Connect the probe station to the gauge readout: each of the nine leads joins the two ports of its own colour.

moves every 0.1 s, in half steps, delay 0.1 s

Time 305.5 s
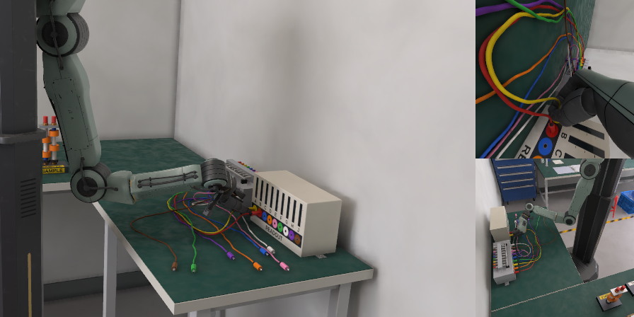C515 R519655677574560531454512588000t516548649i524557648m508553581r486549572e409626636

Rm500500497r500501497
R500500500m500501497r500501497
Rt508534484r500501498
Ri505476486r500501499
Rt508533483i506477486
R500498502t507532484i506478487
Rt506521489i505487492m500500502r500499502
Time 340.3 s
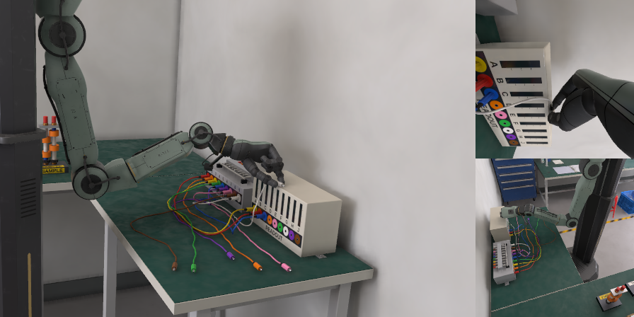C515 R539622657562556445576472558000t516543648i521570650m509553581r487550572e406626642

hold
Rt504503500m500500501r500500501
Rt504506499i501493498m500500502
R500500498t505515495i503483494
R496492497t506527490i505473489m500500499r500500499
R493486495t506531487i506468485m500500496r500501497
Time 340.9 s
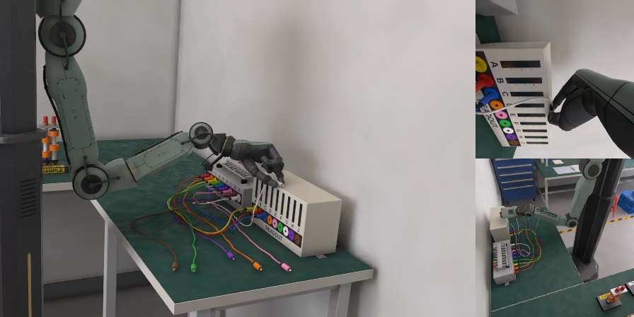C515 R539622657562556445576472558000t517543648i522569650m509553583r487550573e406626642

R486482489500498500500t505525491i504475490
R475484480500490502500t505518494i503483494m500500496r500501497
R469488470497480504500t506514495i499488495m500500497r500501497
R469494466497474504500t509515496i496486494m500501497
R473500469495472503500t510519494i501482492
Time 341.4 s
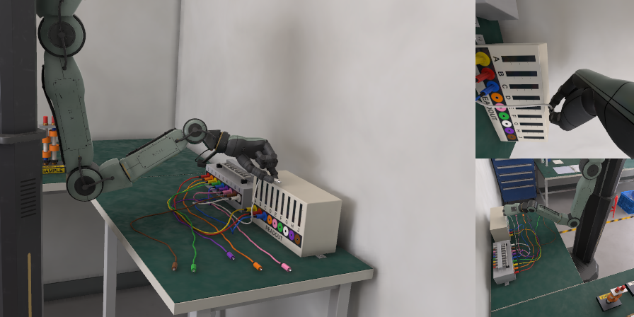C515 R534618653565557450572474565000t514544648i524568650m509553577r487551569e401627639

R477504470495470505500t508524491i503477490
R482508473495468505500t507528489i504474488
R486512473495468503500t507531487i505472487
R488512474495468503500t508532486i506471486
R492520474493466505500
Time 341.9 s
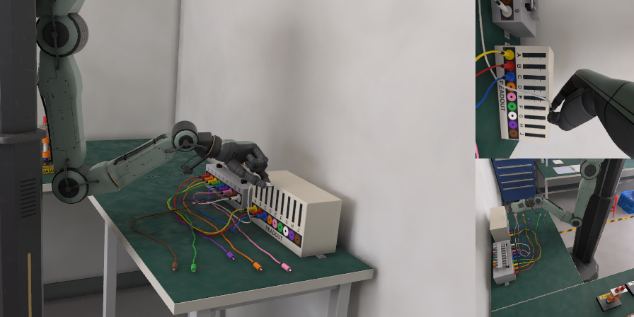C515 R529620645576557468551480584000t517543648i522567650m509554576r487551568e395628636

R502532476493462505500
R508542475493456505500
R513548474491450503500
R515552472489448502500
R517554470489446502500
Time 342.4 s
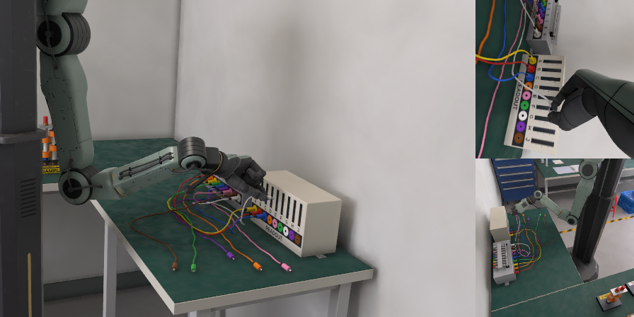C515 R529629639581558495515487598000t517543648i522568650m509554576r487551568e404627632

R517554472490446500500
R516550476490452500500
R517548481490458500500
R522546490492466499500
R527546498494474499500
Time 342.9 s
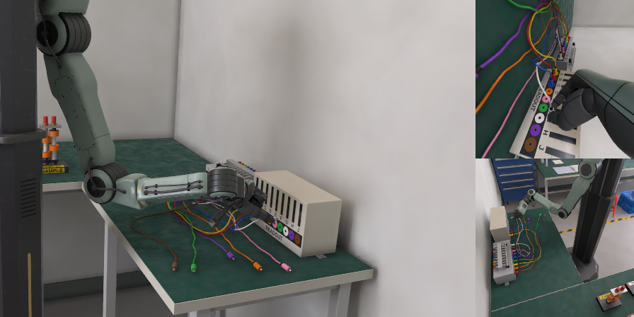C515 R533643634576558528468497595000t517543648i522568650m509554576r487551568e424620621

R526538502496484501500
R520526503498492502500
R510512504498496500500
Rt507530488i505472487
Rt507522492i504479492m500500499r500501499
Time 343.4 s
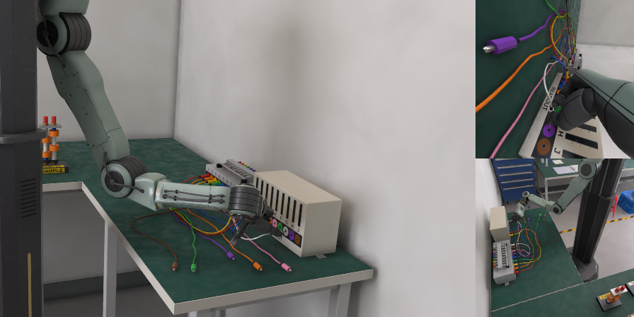C515 R539652634572558538454500589000t517543648i522568650m509554575r487551568e435615618

Rt506515495i502486495m500501499
hold
R500500502
R501498504t504515495m500500501
R503498505
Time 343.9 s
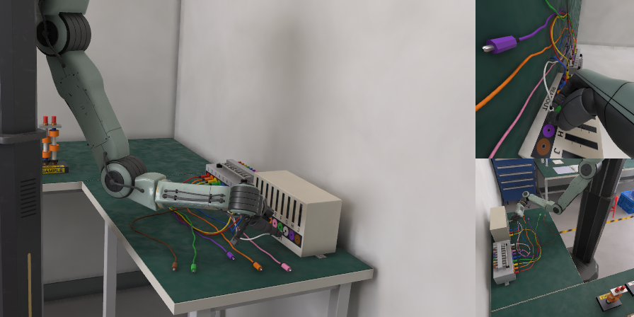C515 R539652635572559537454500589000t519543648i522569650m509555574r486552567e434615618

R506498503
R506500503
R506500503
R506498503
R508498503
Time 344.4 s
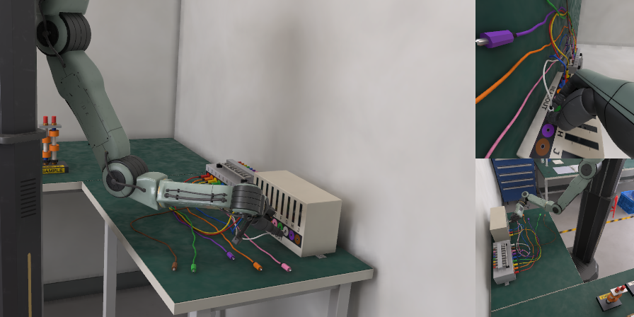C515 R540652636572559537454500589000t520543648i522568650m509555575r486552567e435614618

Rt502519494i503482493
Rt502522492i504478491
Rt502525491i505475489
Rt502528489i505472487
Rt503533486i506468484
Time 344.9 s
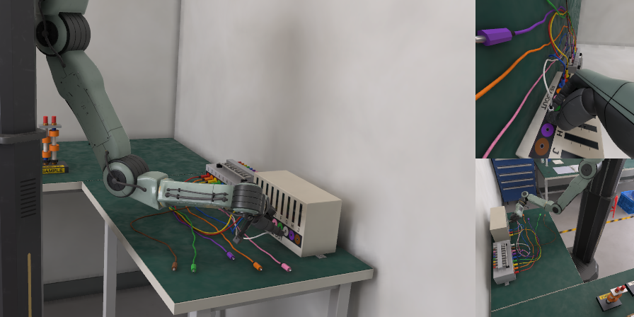C515 R540652636572559537454500589000t520543648i522568650m509555575r486552567e436614618

R504500501
R500502500
R498502500t506532486
R500500498t507530488i505470486
R506500501t506523492i503477490m500500499
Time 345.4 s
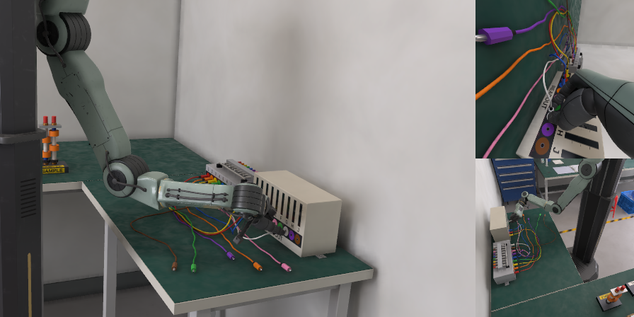C515 R541652636572559537454500589000t517544648i523568650m509555575r486552567e436614618

R511498504t505515495i502484494r500500499
R515498505t505518494i503482493
R516500503t505522492i504479491r500500501
R516500503t505525491i504476490m500499501
R518498503t505528489i505473488
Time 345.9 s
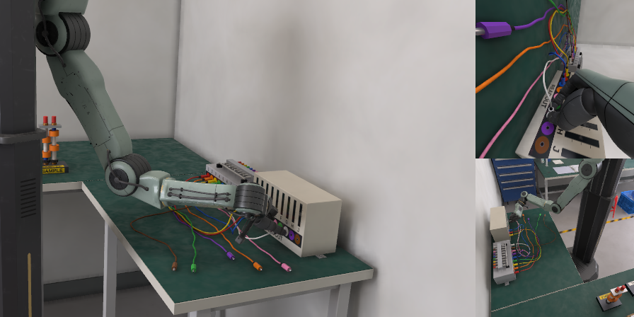C515 R542652636571559538454500589000t518543648i522568650m509555575r486552566e438613618

R517500505t505530487i501469484
R517502505t505529487i498467483
R523500506t506530487i503468484
R523498506
R524498504
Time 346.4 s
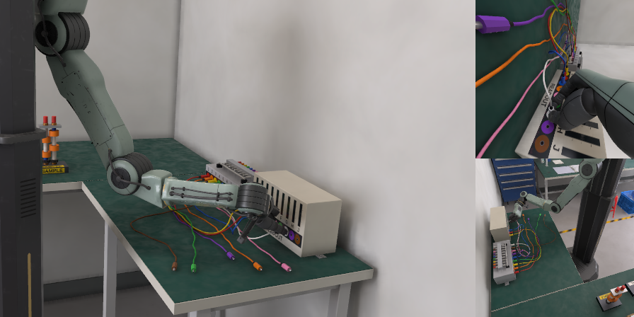C515 R543652636571559538454499589000t516546648i523569650m509554575r486552567e439612618

hold
R516500503
R508500501
R502500500
R496502501
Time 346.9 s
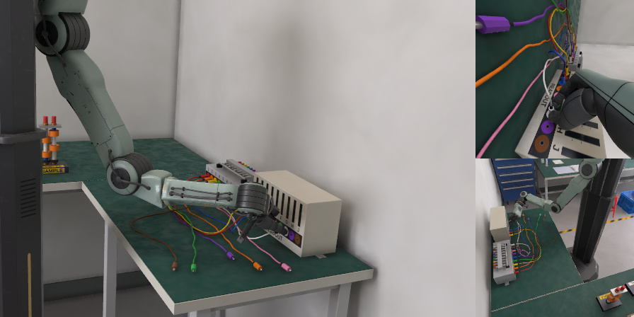C515 R543651636571559537454500589000t516546647i523569650m509554576r486552567e438613618

R494500501500500500500
R494500499t508529488i505470486
Rt508529487i505469485
Rt509531486i506468484
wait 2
R496498501t505518494i503482493
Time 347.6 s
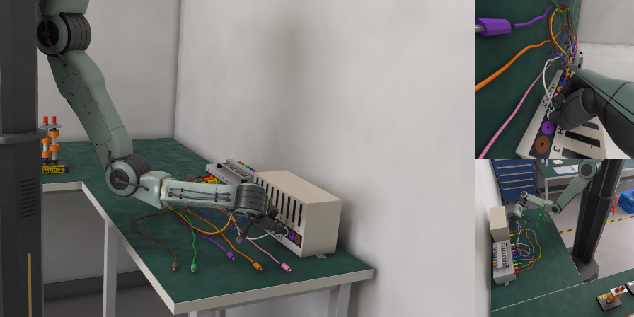C515 R542652636572559537454500589000t515545648i522569650m509554576r486552567e437613618

R494494499t500502500i500498500
R492490499t500499500i500501500
R487486494
R474474487t500499499i500501499
R467464480500504500500
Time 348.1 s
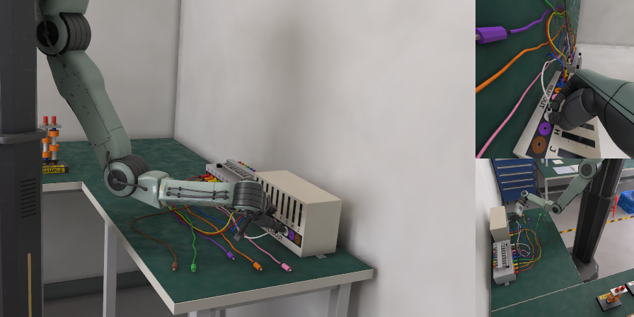C515 R540649635572559537454500589000t515544648i522570650m509554576r486552567e436614618

R474468473500522498500t502494500i499505500m500500502r500498505
R483478469502540498500t503494501m500499509r500499506
R495490469502550498500t504496501m499499506r500499506
R505498472503556496500t503498501m499497506r500499506
R511500471503560496500m500498505r500498505
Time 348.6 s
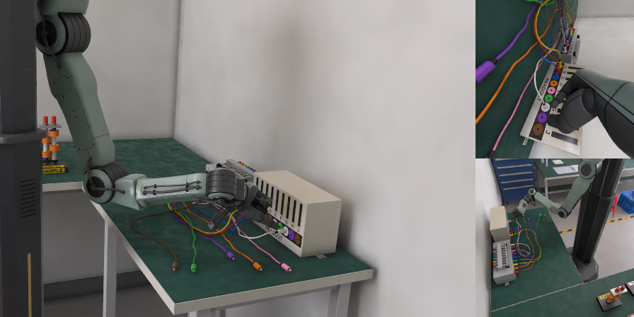C515 R536643626580558513484499599007t518538648i521575650m508553582r487551574e422621621

R513500472503560496500r500498504
R513502472501560496500r500499503
R513502472499560496500m500501502
R513500472499556496500
R515500474499550496500
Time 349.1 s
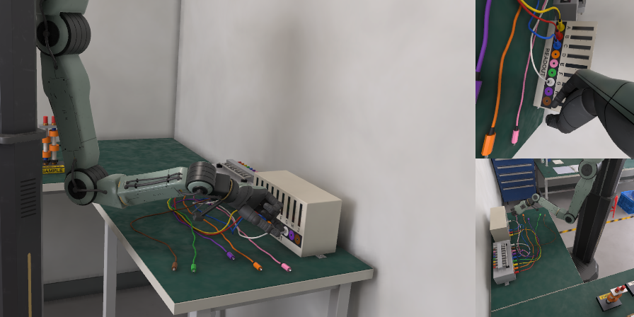C515 R539643616576557469539498592006t519537649i521575650m508551588r487549580e407626629

R514502478499546496500m499501502
R512500480499542496500
R511500482499538496500
R513502482498538498500
R513504482498538498500
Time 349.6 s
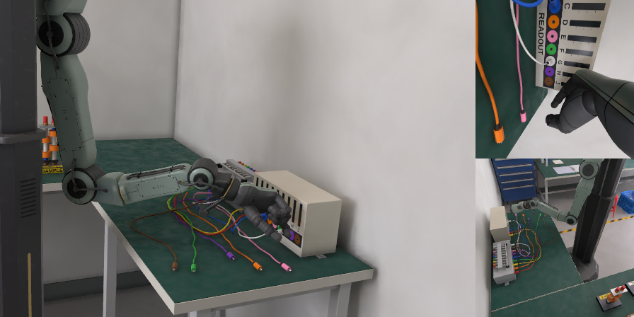C515 R542643609559555441573496569007t519537649i521575650m508552590r487549580e404627633

R513510482498536498500
R511528484498530498500
R510542488498524498500
R505542495498514500500
R502532500498506500500
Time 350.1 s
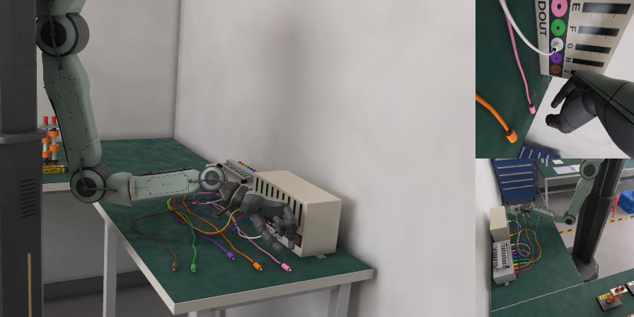C515 R544650603541553426589495545007t519537649i521575650m508552590r487549580e409626635

R500518500
R500506500
hold
hold
R503516494500492500500
R504532489500486500500
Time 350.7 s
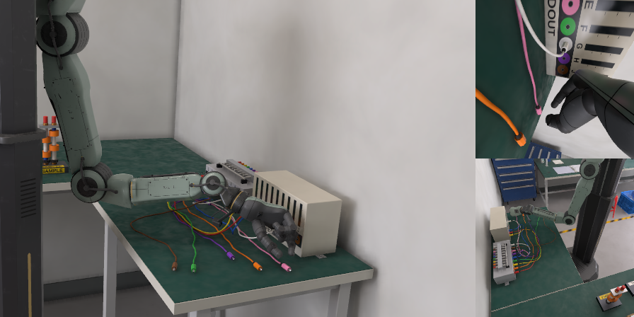C515 R544653603540553425590495544007t519537649i521575650m508552590r487549580e409626635

R502534490500490500500
R501526496
R500520500
R500514502
R500506500
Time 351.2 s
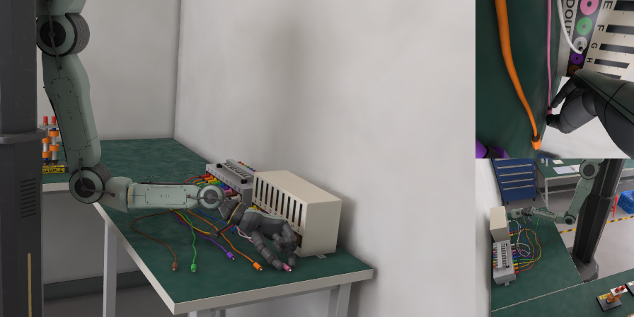C515 R545661602545553428586495550007t519537649i521575650m508552590r487549580e408626634

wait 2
R500502500t502500500
Rt502502500i500499500
Rt501505500i500496500
hold
Rt501505500i500495500
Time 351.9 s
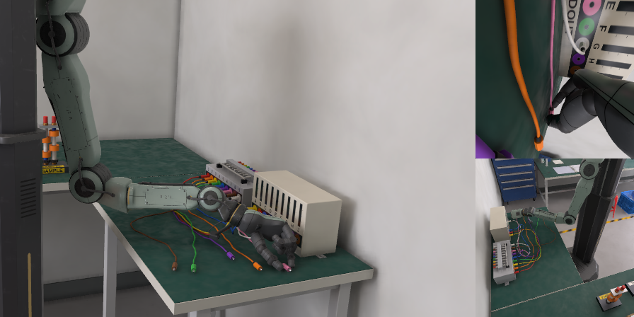C515 R545661602545553428586495550006t518538649i521574650m508552590r487549580e409626634

Rt501502499
Rt502508498i502490497m500500497r500500498
Rt502514495i503484494m500499496r500500496
Rt502516495i503483494
R498500500m500500496r500500496
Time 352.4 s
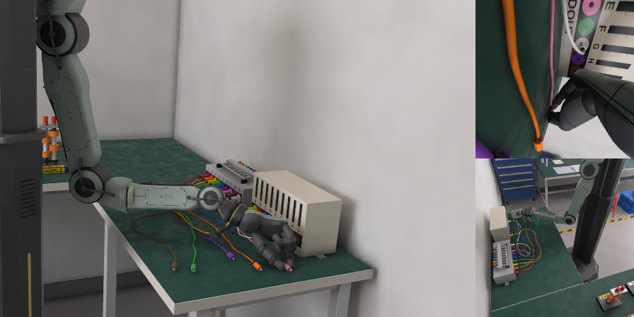C515 R545661602545553428586495550000t519544648i521570650m508552587r487549578e409626634

R498484500m501500496r500500497
R500464502t501512496i502487495m501500496r500500497
R501446508502498498500t501507498i501492498m500500496r500501497
R501434516t501506498i501494498m500500496r500501497
R501422531505496495500m500500496r500501497
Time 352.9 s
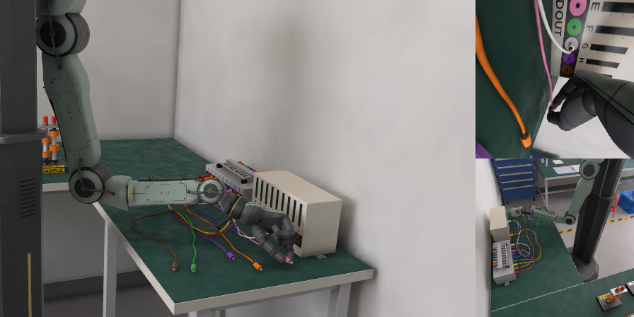C515 R545654603546553429586494551000t519544648i521570650m508552582r487549573e408626634

R502412545510494491500i501492497r500501497
R503404553512494492500t501507498m500501498
R502398557512492492500t501509498i501491498r500501498
R504404558510492491500t502511497i502490497m500502498r500501499
R505418556510492491500t502513496i502488496
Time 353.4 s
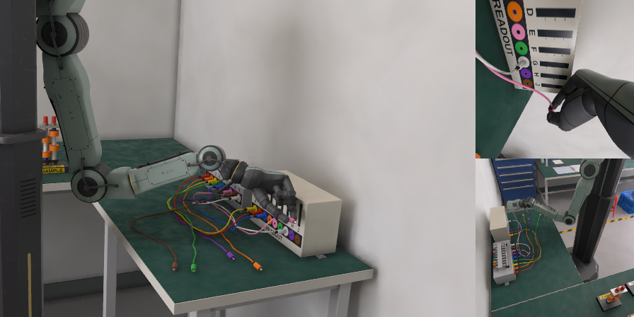C515 R546630616553555436582484555000t519543648i521570650m508553577r487551568e410626635

R509442556510492491500t502514495i502486495
R513464555509494493500t502516495i502485495
R514486547507496495500t502515495
R512502537505496495500t502510497i502490497r500501499
R508514522t501506498i501494498
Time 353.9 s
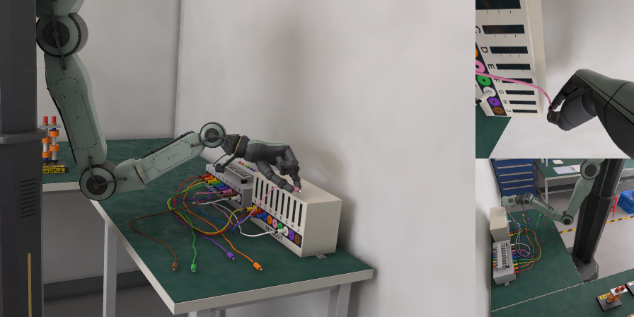C515 R548616631560556444578475558000t519544648i521570650m508554576r487551568e414625638

R504520511
R503512505
hold
R500500500
R498500500502500500500
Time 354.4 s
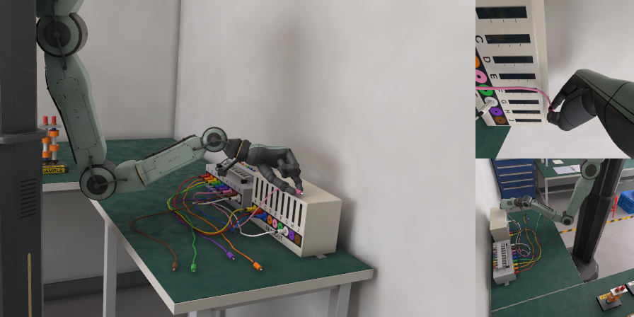C515 R550619634562556445577473558000t519544648i522570650m508554576r486552567e414625638

hold
R500500500t501505499i501495499r500499501
R502506500t501504499i501496499m500500502r500499502
R504512501t501503499i500497499m500499503r500499503
R504514503m500499504r500499503
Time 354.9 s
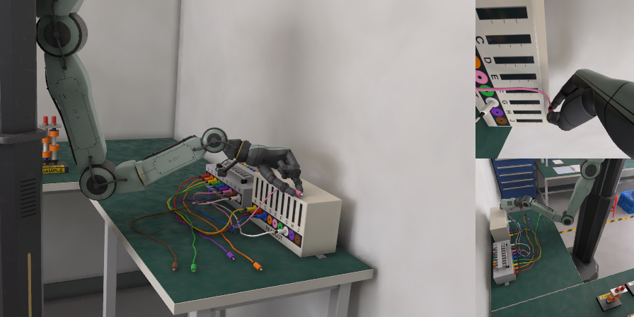C515 R550620634562557446577472558000t519543648i522570650m508554577r487551568e413625638

R502514502m500499504r500499503
R502512502
R502512502
hold
hold
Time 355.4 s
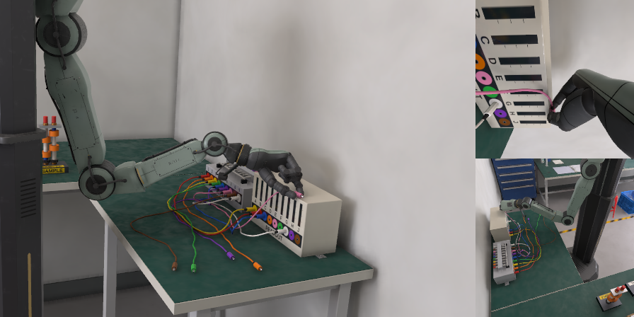C515 R551622635562556445577472558000t518543648i521571650m509553581r487550572e413625638

hold
R498498498t503505499i501494498m500500502r500499502
R496492497t504515496i503484495m500500501r500499501
R491484494t504525491i505474490m500500499r500500499
R483480491500498500500t502519493i503481493m500500496r500501497
